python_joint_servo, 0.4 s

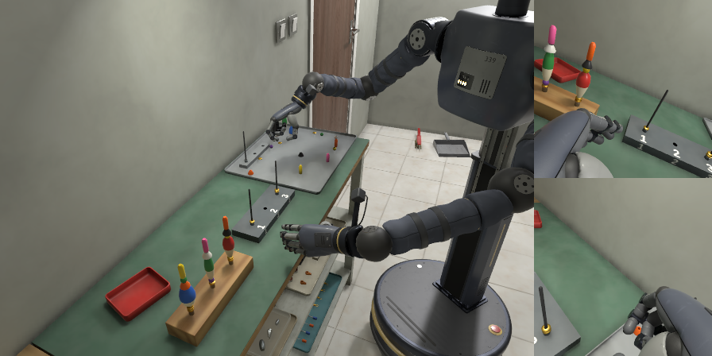R joints 1 46 5 114 38 -67 48, 521 -374 148, 20 32 -93, 90 -44 4, 12, tips 18 28 107, 17 66 108, 6 43 74, -10 40 66, -22 39 60. L joints 55 15 -57 40 121 -50 -19, 665 14 111, -30 -79 -54, -92 38 -4, 96, tips 15 12 123, 21 -106 124, 4 -106 125, -12 -107 122, -28 -104 102. Torso joints 804. Base. Camera 1077 660 755, -36 -76 -54, -89 46 -5
right.servo_j([0.012, 0.797, 0.080, 1.985, 0.658, -1.176, 0.836])
right.gripper.move(0.012)
right.move_thumb(0.018, 0.028, 0.107)
right.move_index(0.017, 0.066, 0.108)
right.move_middle(0.006, 0.043, 0.074)
right.move_ring(-0.010, 0.040, 0.066)
right.move_little(-0.022, 0.039, 0.060)
left.servo_j([0.961, 0.266, -0.986, 0.694, 2.107, -0.866, -0.329])
left.gripper.move(0.096)
left.move_thumb(0.015, 0.012, 0.123)
left.move_index(0.021, -0.106, 0.124)
left.move_middle(0.004, -0.106, 0.125)
left.move_ring(-0.012, -0.107, 0.122)
left.move_little(-0.028, -0.104, 0.102)
torso.move(0.804)
base.move(0.000, 0.000, 0.000)

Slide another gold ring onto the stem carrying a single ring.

right.servo_j([-0.386, 0.816, 0.412, 2.033, 0.811, -1.026, 0.708])
right.move_little(-0.021, 0.039, 0.060)
